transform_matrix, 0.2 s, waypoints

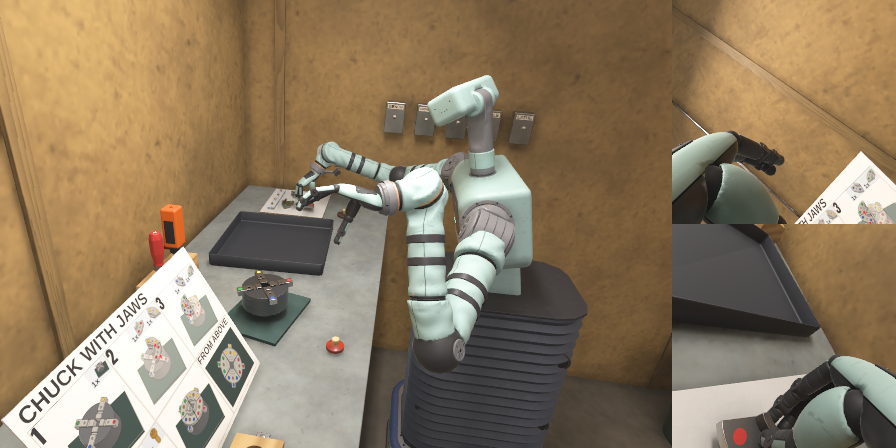R 637 -378 50, 0 0 -100, 81 59 0, 5, tips 13 30 104, 18 46 105, 3 48 105. L 439 440 342, 63 32 -71, -69 -17 -70, 81, tips 13 10 103, 18 -89 104, 3 -90 105. Base. Camera 317 1174 678, 11 -90 -41, -99 -15 6
right matrix: -0.587 0.810 0.002 0.637 0.810 0.587 -0.001 -0.378 -0.001 0.001 -1.000 0.050; gripper: 0.005; thumb: 0.013 0.030 0.104; index: 0.018 0.046 0.105; middle: 0.003 0.048 0.105
left matrix: 0.345 -0.693 0.633 0.439 -0.932 -0.174 0.318 0.440 -0.110 -0.700 -0.706 0.342; gripper: 0.081; thumb: 0.013 0.010 0.103; index: 0.018 -0.089 0.104; middle: 0.003 -0.090 0.105
base: 0.000 0.000 0.000

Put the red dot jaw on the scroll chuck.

right matrix: -0.584 0.812 -0.003 0.636 0.812 0.584 0.002 -0.374 0.003 -0.001 -1.000 0.084; gripper: 0.000; thumb: 0.014 0.041 0.101; index: 0.017 0.039 0.103; middle: 0.003 0.046 0.104
left matrix: 0.345 -0.693 0.633 0.439 -0.932 -0.175 0.317 0.440 -0.109 -0.699 -0.706 0.342; middle: 0.003 -0.089 0.105
